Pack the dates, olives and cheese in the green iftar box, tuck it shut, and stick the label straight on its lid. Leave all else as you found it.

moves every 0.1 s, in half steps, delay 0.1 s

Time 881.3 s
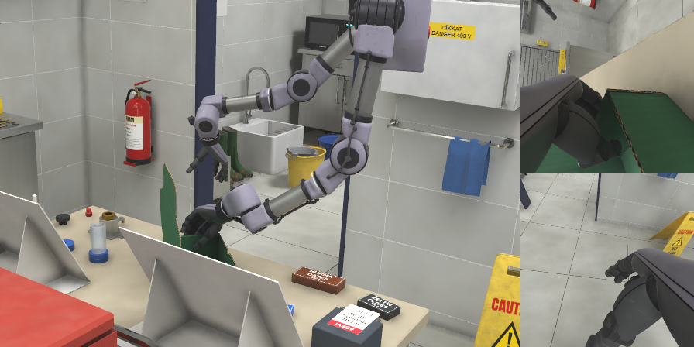C517 R459677820457590507573531561096t515488623i526605624m505606625r484606622l460602603e537597801 L462696714441579481531500405028t515475624i522432625m505432625r487432622l468434610e562617682

hold
hold
hold
R503500509506500503500 L502490500t500503500i500497500m500497500r500497500l499497500
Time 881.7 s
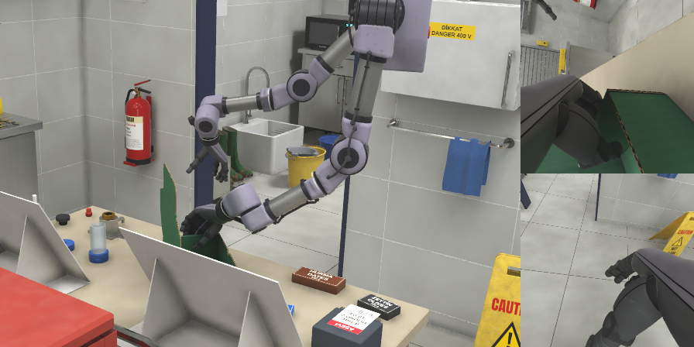C517 R459677820457590507573531561096t515488623i526605624m505606625r484606622l460602603e537597801 L462696714441579481531500405028t515475624i522432625m505431625r487431622l467431610e562617682

R507500517513502506500 L504476503t500501500i500498500m500499500r500499500l500498500
R516500529523504510500 L510458504502502500500t500503500i500497500m500497500r500497500l499497500
R520496540532506513500 L517442505m500499500r500499500
R523488546538506516500 L530432501500504500500t500505500i500496500m500495500r500496500l499496500
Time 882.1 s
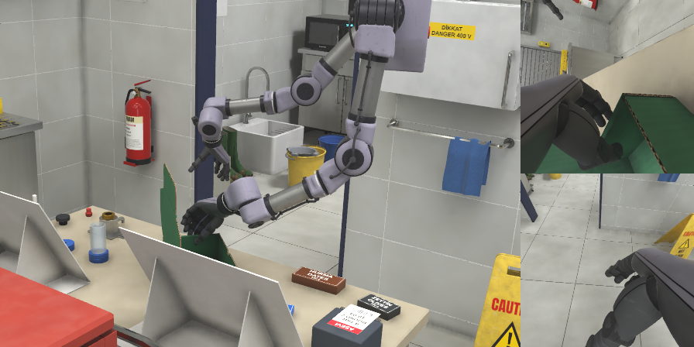C517 R462677826452585521573526564096t515488623i526605624m505606625r484606622l460602603e543601799 L464688715441579482530501405034t515478624i523429626m505429625r487428622l467428610e567618678

R525482546538506518500 L543434495498506500500t500501500i500499500m500499500r500499500l500499500
R527474545539506520500 L565452484494514497500t500504500i500496500m500496500r500496500l499497500
R530470541539506520500 L587476473492524497500t500501500i500499500m500499500r500499500l500499500
R532462540539506520500 L605498462490534498500t500505500i500496500m500496500r500495500l499496500
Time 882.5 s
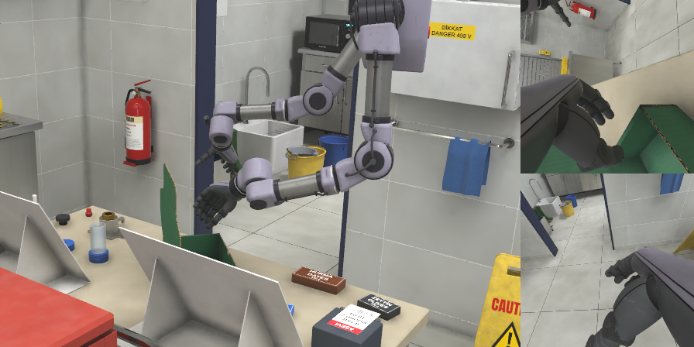C517 R467671837443569544572517567096t515488623i526605624m505606625r484606622l460602603e553608795 L477678712440579484521496402041t515481624i523425626m505425625r487425622l466425610e580616670

R534460540540504518500 L610510457490538498500t500507500i501493500m500493500r499493500l499493500
R534458542540504516500 L615514453492542497500t500510500i501490500m500490500r499490500
R536462540540502514500 L617514452494542497500t500511500i501489500m500489500r499490500l498491500
R533462538543500511500 L615514453496540497500t500511500i501490500m500490500r499490500l498492499
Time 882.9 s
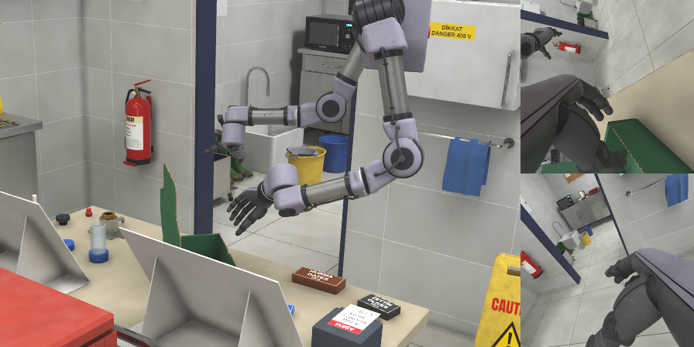C517 R474662846437548561572507569096t515488623i526605624m505606625r484606622l460602603e562612792 L500680703439579497493490401061t515491624i524415626m505415625r486415622l464416610e595610657

R531466535543498509500 L614514455498538498500t500510500i501491500m500490500r499490500l498493498
R526464530543496507500 L613514453502536498500m500494500l499494498
R525462524543492507500 L613512453505534497500
R523460518543490507500 L617514452507532497500
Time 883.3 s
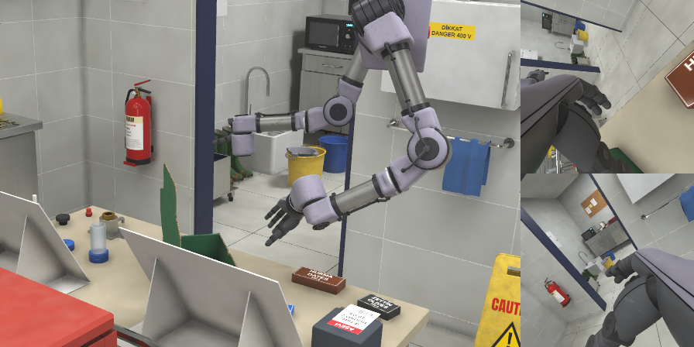C517 R479653852433524570570489571096t515488623i526605624m505606625r484606622l460602603e567614790 L523682694441580514467492406080t515501624i525406626m505405625r485405622l462408608e606601646

R521460509541488507500 L615514453509528497500
R518464503540484504500 L604512458511520498500
R517470495540482502500 L593510460509516497500
R516478486536480500500 L567506470506510499500
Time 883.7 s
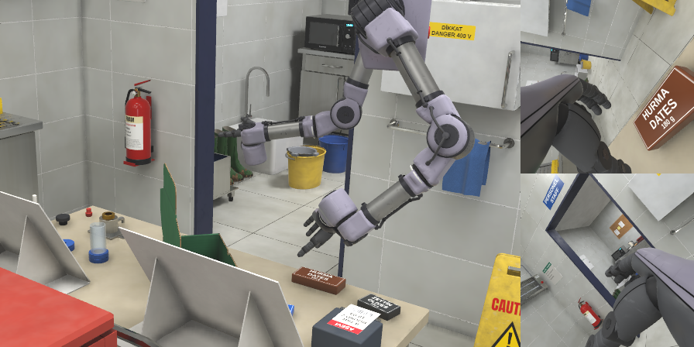C517 R483645853425502566562470572096t515488623i526605624m505606625r484606622l460602603e573615789 L546685686446579528452499412080t515501624i525406626m505405625r485405622l462406607e614592639

R511482480535476497500 L537502482
R510486473533474497500 L515500492502502500500
R509490467533472495500
R506492460531470495500
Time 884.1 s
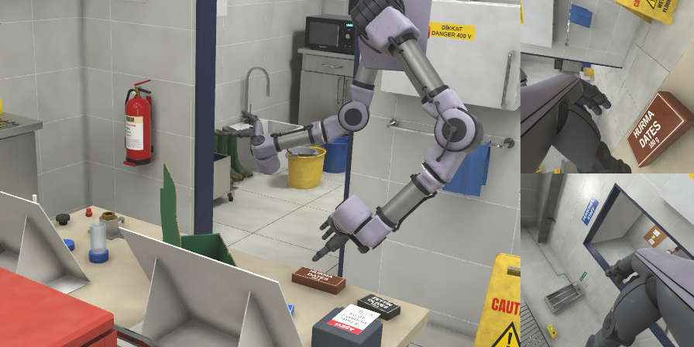C517 R485641846412490547545448573096t515488623i526605624m505606625r484606622l460602603e579616788 L551685683447579531450500414080t515501624i525406626m505405625r485405622l462406607e616590638

R505492456529468495500
R503488456529468496500
R503484456527468496500
R501480454527466496500
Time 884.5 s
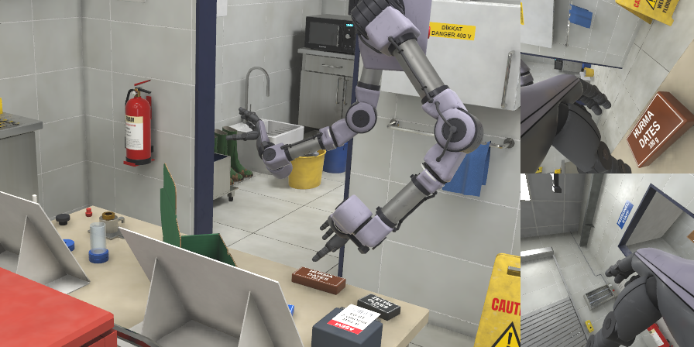C517 R485639837405487527529434570096t515488623i526605624m505606625r484606622l460602603e585617787 L551685683447579531450500414080t515501624i525406626m505405625r485405622l462406607e616590638

R506480450527466496500
R504482448527466496500
R506486446525466494500
R507490444526466492500
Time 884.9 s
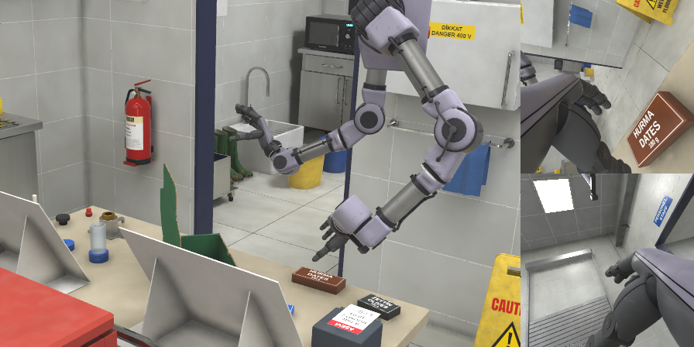C517 R485635825401488500510421561096t515488623i526605624m505606625r484606622l460602603e591618788 L551685683447579531450500414080t515501624i525406626m505405625r485405622l462406607e616590638

R510494447526466492500
R509490459528468492500
R508482473529470495500
R506472491531472495500
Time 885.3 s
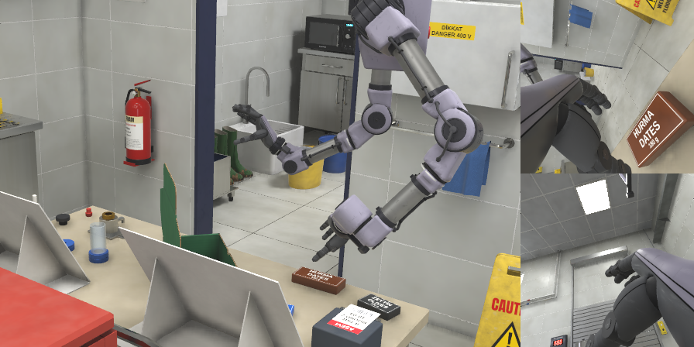C517 R487633814403498474491410542096t515488623i526605624m505606625r484606622l460602603e597618791 L551685683447579531450500414080t515501624i525406626m505405625r485405622l462406607e616590638

R504468501533474497500
R506466503535474497500
R508470501535476495500
R508476499535478493500
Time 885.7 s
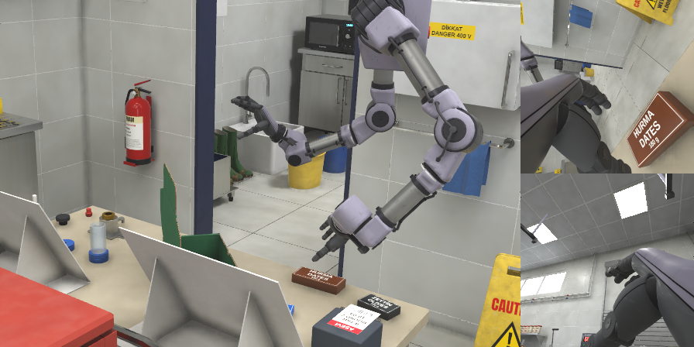C517 R488627814409508460483403519096t515488623i526605624m505606625r484606622l460602603e601617802 L551685683447579531450500414080t515501624i525406626m505405625r485405622l462406607e616590638

R509480497535478493500
R511482498537478494500
R512486498538478492500
R514490498536480490500
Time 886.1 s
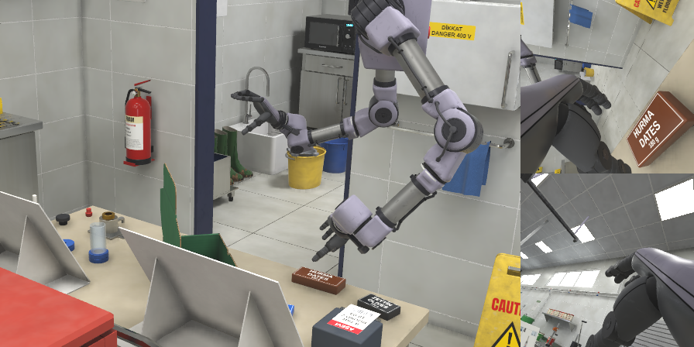C517 R491624813417525451476403490096t515488623i526605624m505606625r484606622l460602603e605615813 L551685683447579531450500414080t515501624i525406626m505405625r485405622l462406607e616590638

R515492496536480490500
R513490494538480492500
R511486494537482494500
R509478491537482496500
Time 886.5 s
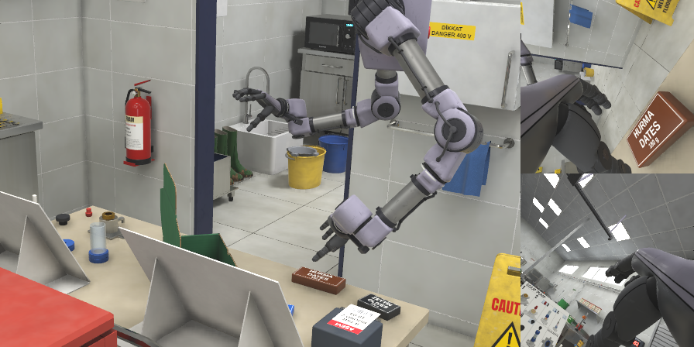C517 R494623812427546450473413458096t515488623i526605624m505606625r484606622l460602603e607611824 L551685683447579531450500414080t515501624i525406626m505405625r485405622l462406607e616590638

R510474489539482498500
R509474491539484498500
R509478491539486498500
R511480492540486500500
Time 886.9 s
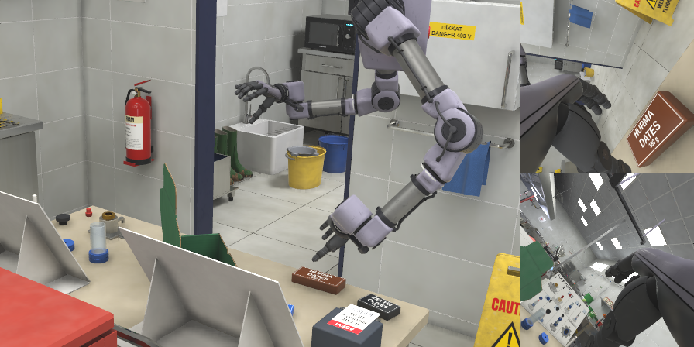C517 R496618810433561458478430432096t515488623i526605624m505606625r484606622l460602603e608606834 L551685683447579531450500414080t515501624i525406626m505405625r485405622l462406607e616590638

R511480494540488500500
R512482498540488500500
R512484498540490500500
R512486500540492502500
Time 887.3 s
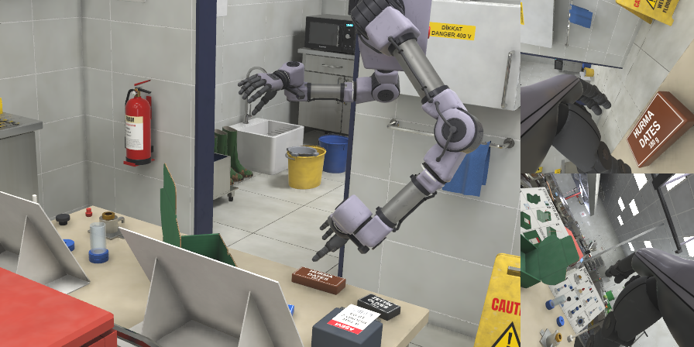C517 R499615810435571473484453413096t515488623i526605624m505606625r484606622l460602603e609600843 L551685683447579531450500414080t515501624i525406626m505405625r485405622l462406607e616590638

R512488502538492504500
R510490504528494502500
R506492501518496501500
R502496500510498502500
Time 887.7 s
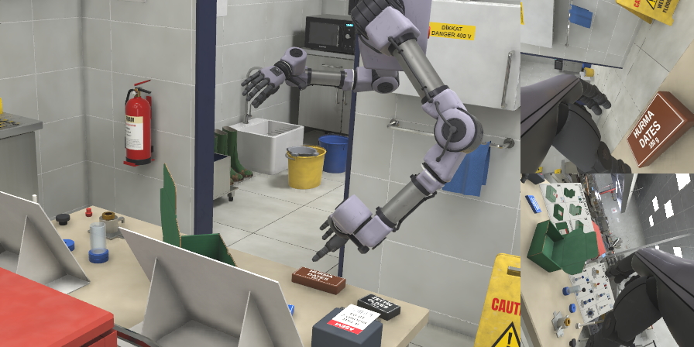C517 R500614811435574484488469406096t515488623i526605624m505606625r484606622l460602603e609595850 L551685683447579531450500414080t515501624i525406626m505405625r485405622l462406607e616590638

hold
hold
hold
L498512502
L493526503l500501500
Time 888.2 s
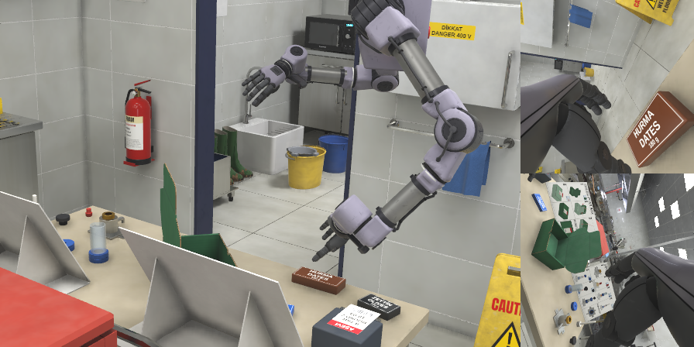C517 R500613811435574485488470405096t515488623i526605624m505606625r484606622l460602603e609595850 L550686683447579531450500413080t515501624i525406626m505405625r485405622l462406607e615590638

L489544506r500501500
L487556506t500498500i500501500m500501500
L487560508i500499500r500503500l500501501
L489558508t501492501i500503500m500502500l500502501
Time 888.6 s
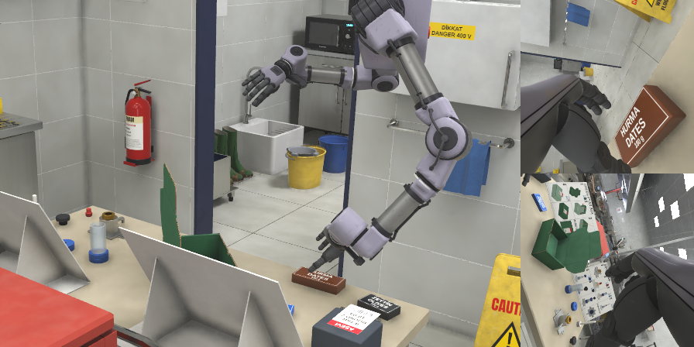C517 R500613811435574485488471405096t515488623i526605624m505606625r484606622l460602603e609595850 L548696685447579531450500413079t515500624i525406626m505406625r485406622l462407607e611598645

L491548507t500498500i500502500m500502500
L493538505t500496500i500501500m500501500
L496524501t500490500i500504500m500503500
L498514502t500502500i500501500m500501500
